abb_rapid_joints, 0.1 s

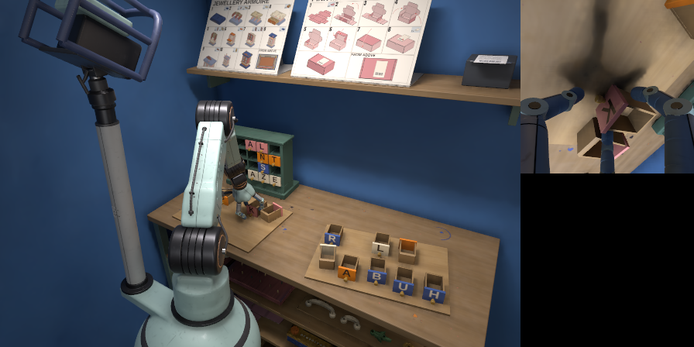R joints -29 40 102 -35 21 62, 511 246 45, 31 -1 -95, 95 -4 31, 71, tips 0 -43 146, 38 22 147, -38 22 146. Torso joints 307. Base. Camera -458 -532 871, 71 52 -47, 56 -82 -6
MoveAbsJ [-29.1,40.3,101.8,-34.5,21.0,62.2], vmax, fine, tool0;
g_MoveTo 70.9;
Set_thumb [0.0,-42.9,146.3];
Set_index [38.0,22.0,146.8];
Set_middle [-37.5,22.0,146.2];
Set_torso [307.1];
Set_base [0.0,0.0,0.0];

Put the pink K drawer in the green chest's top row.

g_MoveTo 52.7;
Set_thumb [0.0,-30.9,146.3];
Set_index [27.0,16.0,146.8];
Set_middle [-27.5,16.0,146.2];
Set_base [0.0,-0.1,0.0];
